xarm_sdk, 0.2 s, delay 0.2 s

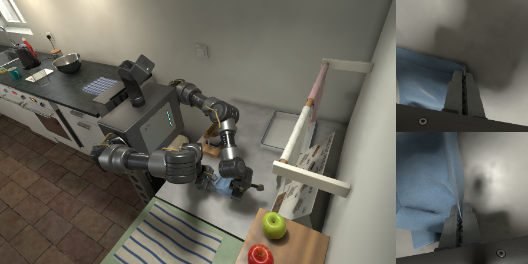R 399 -19 25, 27 17 -95, 14 -98 -14, 4. L 524 -5 27, -23 14 -96, 11 -98 -17, 3. Base. Camera 829 -580 1026, -47 58 -66, 84 52 -14
right.set_servo_cartesian([399.3, -19.3, 25.2, -171.6, -16.9, 5.9])
right.set_gripper_position(32)
left.set_servo_cartesian([524.0, -4.7, 26.7, -170.0, 12.1, 8.3])
left.set_gripper_position(24)
base.move(0.0, 0.0, 0.0)

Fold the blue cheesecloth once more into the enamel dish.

right.set_servo_cartesian([400.0, -6.2, 50.8, -173.2, -15.8, 6.2])
right.set_gripper_position(0)
left.set_servo_cartesian([524.9, 10.3, 52.5, -172.7, 12.4, 7.6])
left.set_gripper_position(0)
